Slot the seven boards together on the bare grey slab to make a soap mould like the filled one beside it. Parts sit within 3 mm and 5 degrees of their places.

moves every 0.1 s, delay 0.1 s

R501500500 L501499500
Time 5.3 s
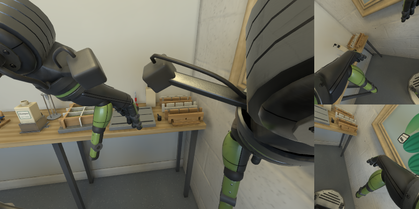C526 R531550290500600500558500581096t515488623i521606624m504606625r487607622l472604602e585500235 L479549311500600500443500418096t515512623i521394624m504394625r487393622l472396602e393525292 E535526

B502502502
B506506508
B511513516
B516519524
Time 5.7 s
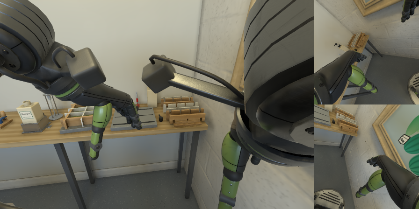C526 R531550290500600500558500582096t515488623i521606624m504606625r487607622l472604602e585500236 L479548312500600500443500418096t515512623i521394624m504394625r487393622l472396602e393526293 E535526

B522526531
B526531537
B530536543
B534541549
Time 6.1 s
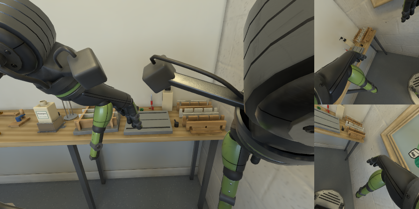C526 R531550290499600500558500581096t515488623i521606624m504606625r487607622l472604602e585500236 L479549312500600500443500418096t515512623i521394624m504394625r487393622l472396602e393526292 E535526

R500499500 B537545554
B539549558
B541551560
B542553562
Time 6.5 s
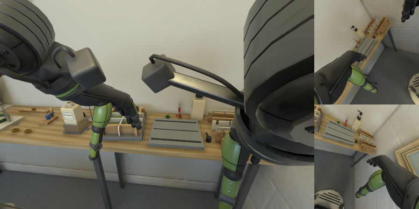C526 R531550290500600500558500582096t515488623i521606624m504606625r487607622l472604602e585500235 L479549311500600500443500418096t515512623i521394624m504394625r487393622l472396602e393526292 E535526

B543555565
B543555565
B543554563
B542552562
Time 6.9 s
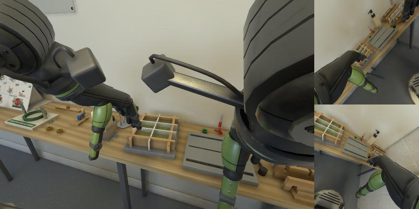C526 R531550290500600500558500582096t515488623i521606624m504606625r487607622l472604602e585500235 L479549311500600500443500418096t515512623i521394624m504394625r487393622l472396602e393526292 E535526

B540550560
B538547556
B535543551
L501499498 B532538546
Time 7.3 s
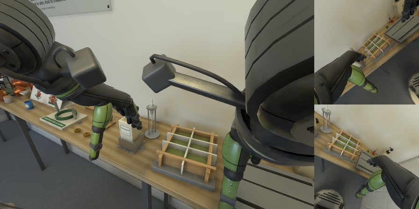C526 R531550289500600500558500582096t515488623i521606624m504606625r487607622l472604602e585500234 L479549311500600500443499418096t515512623i521394624m504394625r487393622l472396602e393525291 E535526

B528533541
B523528534
B518522526
B513516519
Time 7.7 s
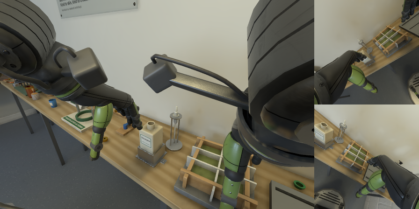C526 R531550289500600500558500582096t515488623i521606624m504606625r487607622l472604602e586500234 L479549311500600499443499418096t515512623i521394624m504394625r487393622l472396602e393525291 E535526

B508509512
hold
hold
hold
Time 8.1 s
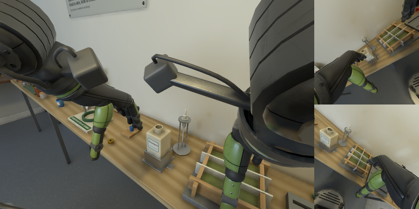C526 R531550289500600500558500581096t515488623i521606624m504606625r487607622l472604602e586500234 L479549311500600500443500418096t515512623i521394624m504394625r487393622l472396602e393525291 E535526

hold
hold
hold
hold
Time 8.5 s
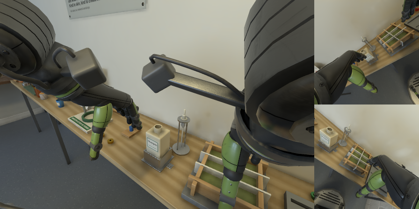C526 R531550290500600500558500581096t515488623i521606624m504606625r487607622l472604602e585500235 L479549311500600500443500418096t515512623i521394624m504394625r487393622l472396602e393526292 E535526

hold
hold
R501496500e499496501 L501495500e500497501
R501489500e499489501 L501489500e500491501
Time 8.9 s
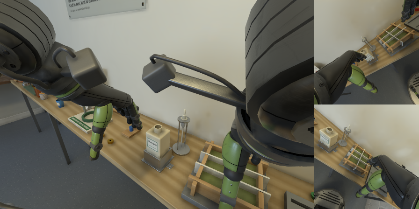C526 R531550290500600500558500581096t515488623i521606624m504606625r487607622l472604602e585500235 L479549311500600500443500418096t515512623i521394624m504394625r487393622l472396602e393525292 E535526

R501482500e499482501 L501483500e499484501
R501478500e499478500 L501478500e500479500
R501474500e499477499 L502473500e500476499
R501474500e499478500 L502474500e501477499
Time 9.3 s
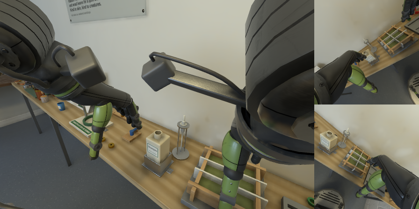C526 R531549290500600500558500582096t515488623i521606624m504606625r487607622l472604602e585500235 L479548311500600500443500418096t515512623i521394624m504394625r487393622l472396602e393525292 E535526

R502476500e499479500 L501476500e500479500
R501479500e500479500 L501478500e500480500
R501480500e500480501 L501479500e499481500
R501480500e500480501 L501480500e499481501
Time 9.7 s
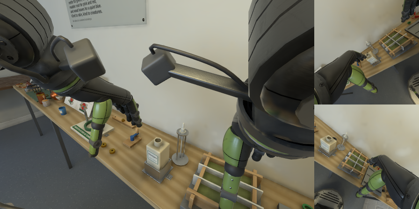C526 R531548290500600500558500582096t515488623i521606624m504606625r487607622l472604602e585500235 L479547311500600500443500418096t515512623i521394624m504394625r487393622l472396602e393524291 E535526

R501479500e500479500 L501479500e500481501
R501480499e499479500 L501479499e500481501
R501479499e500480500 L501479499e500480500
R502480500e500480501 L502480500e500481500
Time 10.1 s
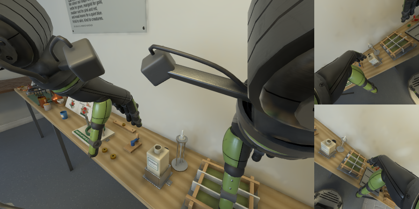C526 R531548289500600500558500582096t515488623i521606624m504606625r487607622l472604602e585500234 L479547311500600500443500418096t515512623i521394624m504394625r487393622l472396602e393524291 E535526

R502482500e500480501 L502481500e499482501
R501487500e500481502 L501486500e498485503
R501493499e500489502 L501493499e499492503
hold
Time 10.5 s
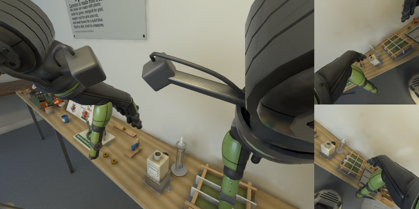C526 R531550290500600500558500581096t515488623i521606624m504606625r487607622l472604602e585500235 L479549311500600500443500418096t515512623i521394624m504394625r487393622l472396602e393526292 E535526

hold
hold
hold
R501498500
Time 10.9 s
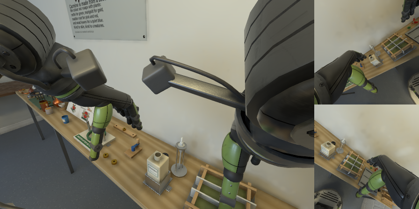C526 R531550289500600500558500582096t515488623i521606624m504606625r487607622l472604602e585500235 L479549311500600500443500418096t515512623i521394624m504394625r487393622l472396602e393525292 E535526

E490503
E468509
E438518
E406527
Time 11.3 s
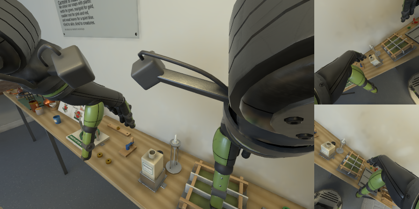C528 R523549293500600500548500588096t515488623i521606624m504606625r487607622l472604602e584499245 L470548308500600500453500412096t515512623i521394624m504394625r487393622l472396602e386525280 E528527

E378535
E359540
E349543
E350543
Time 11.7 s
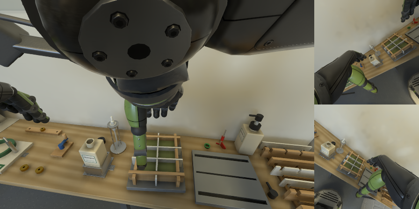C537 R484546297500600500493500600096t515488623i521606624m504606625r487607622l472604602e561496289 L431545280500600500508500400096t515512623i521394624m504394625r487393622l472396602e376521211 E495537

E362539
E383533
E413525
E447515
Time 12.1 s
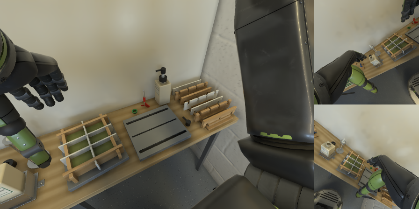C546 R451542280500600500443500582096t515488623i521606624m504606625r487607622l472604602e521493314 L414541239500600500558500419096t515512623i521394624m504394625r487393622l472396602e403518152 E464546

hold
hold
hold
hold
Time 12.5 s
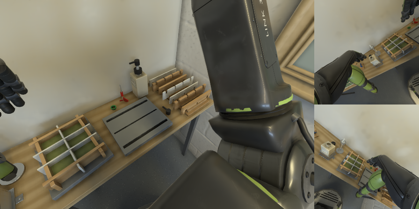C548 R447542276500600500436500576096t515488623i521606624m504606625r487607622l472604602e514492315 L413541231500600500565500424096t515512623i521394624m504394625r487393622l472396602e410518143 E459547

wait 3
Rr500499500
Ri501500500m501500500r500482501l500495503
Ri502500500r501452490l503467506
Ri502500500m502500500r502438461l507440489
Rr502456449l507442460
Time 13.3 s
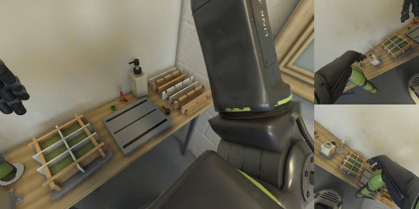C548 R447542276500600500436500576096t515488623i523605624m505606625r488558610l476569608e514492315 L413541231500600500565500424096t515512623i521394624m504394625r487393622l472396602e410518143 E459547

Rr501482461l502470454
Rr501498480l500494469
Rl501502489
R501500501t500501500i501499500m500499500r500500495
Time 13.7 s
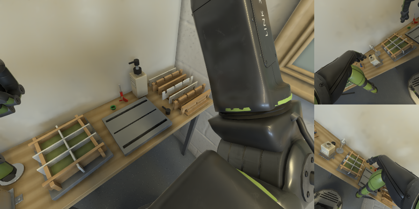C548 R447542276500600500436500576096t515488623i523606624m506606625r490540568l478539561e514492315 L413541231500600500565500424096t515512623i521394624m504394625r487393622l472396602e410518143 E459547

R504502506r500500498l501500498
R508506514t500504501i500497501m500496500l500500499
R514511525
R519516535t500506501i500494501m500496500
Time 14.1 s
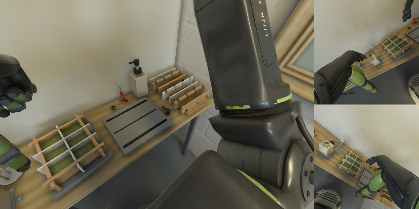C548 R450545282500600500435500576096t515491624i524603625m506603625r490540566l479539560e518495321 L413541232500600500565500424096t515512623i521394624m504394625r487393622l472396602e411517144 E459547

R522519541t500503501i500497501m500499500
R523520543500501500500t500510502i500496501m500496500r500500499l500500499
R523520543t500504500i500498500r500500499l501500500e537523525
R523521543i500492499m500491500r501500500e540525522 L500499500
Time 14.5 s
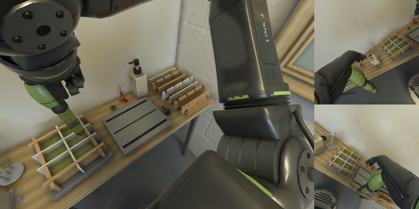C548 R460554300500600499436500577084t515499625i524598626m506599625r490540566l479539559e533505333 L413541231500600500565500424096t515512623i521394624m504394625r487393622l472396602e410518143 E459547

R523521542t500500499i500496499m500495500r500500501
R523520542t500502499i500494499m500495500
R523520543t500504500i500495500m500495500
R523520543t500509500i500495500
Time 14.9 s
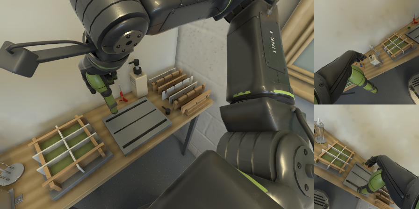C548 R470563318500600499436501577075t515501624i524590625m506592625r490540566l479539560e551519341 L413541231500600500565500424096t515512623i521394624m504394625r487393622l472396602e410518143 E459547

R524520541501501500500t500505500i500494500m500495500
R526521540t500504500i500495500m500495500e544531497
R529521537t500504500i500495500m500495500e546531492
R532521534500501500500t500504500i500495500m500495500e546532488
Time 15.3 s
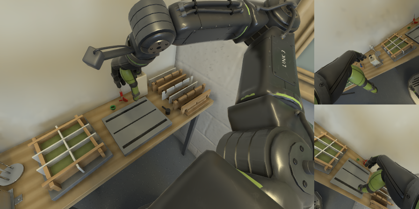C548 R482573336500600500436500577062t515507624i523584625m506586625r490540566l479539560e571533340 L413541231500600500565500424096t515512623i521394624m504394625r487393622l472396602e410518143 E459547

R534522532t500504500m500495500e544531483
R535522531t500504500i500496500m500495500
R535522531t500504500m500495500
R535522532t500504500i500496500m500495500
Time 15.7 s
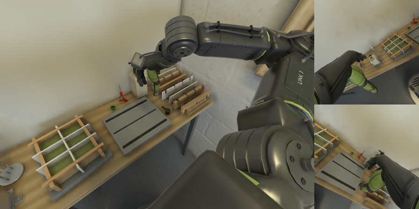C548 R497583349500600499437501578052t515512624i523579625m506580625r490540566l479539560e589547331 L413541231500600500565500424096t515512623i521394624m504394625r487393622l472396602e410518143 E459547

R535522532t500504500
R535522531501501500500t500504500i500496500m500496500
R535522531t500504500
R534522532t500504500i500496500m501496500
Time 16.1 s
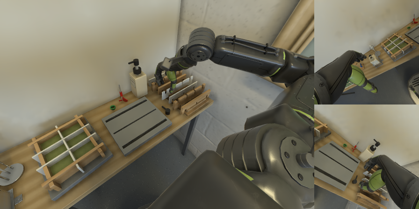C548 R514594363500600500438500578043t515517624i523575625m506575625r490540566l479539560e600555319 L413541231500600500565500424096t515512623i521394624m504394625r487393622l472396602e410518143 E459547

R534522532t500504500
R534522531t500508499i500496500m500496499r500500499l500500499e509510485
R534522531500501500500t501521495i499490498m499490497r500500497l500500498e506510489
R534521532t500504500i500496500m500496500r500500499l499500500
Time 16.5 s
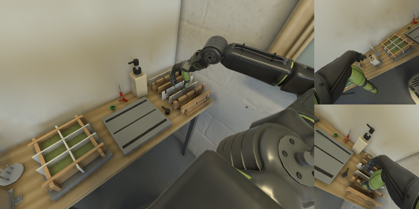C548 R529604377500600500438500578027t515527623i523569625m506569624r490540565l479539559e604559312 L413541231500600500565500424096t515512623i521394624m504394625r487393622l472396602e410518143 E459547

R533522531t500503500i500498500m500498500l500501500
R531522529t500505499i500496499m500496499r500501498l500501498
R525521523t500498500i501500500m500500501r500500501l501500501
R516519515t500503500i500498500m500498500r500500499l501500500
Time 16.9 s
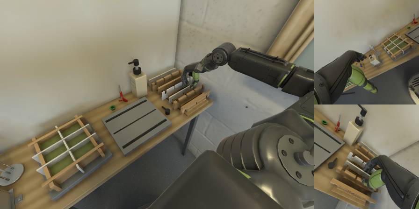C548 R543614389500600500438500579016t516533622i523564624m506564624r490540564l479540558e605559312 L413541231500600500565500424096t515512623i521394624m504394625r487393622l472396602e409518143 E459547

R507514507t499493502i500503501m500503501r500500502l500500501
R501508503i500502501m500502501l500500501
R499504500
hold
